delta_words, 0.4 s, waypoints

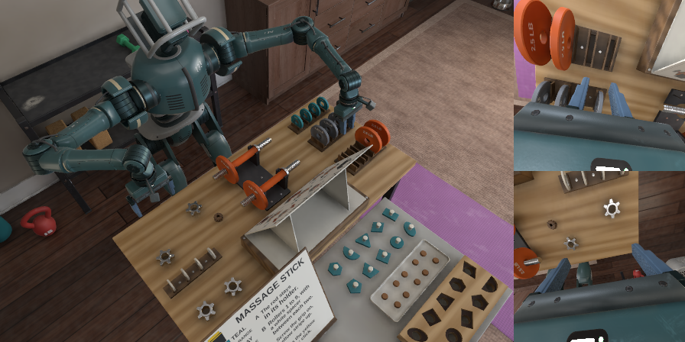R -340 969 631, -1 100 1, -74 0 -67, 110. L 317 1055 1010, 10 99 -11, -74 -1 -67, 36. Base. Camera 1216, -2 79 61, 100 3 0

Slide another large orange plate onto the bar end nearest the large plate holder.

R right 0 L right 93 down 6 away 26 tipnear 1 tipright 1 B500500500
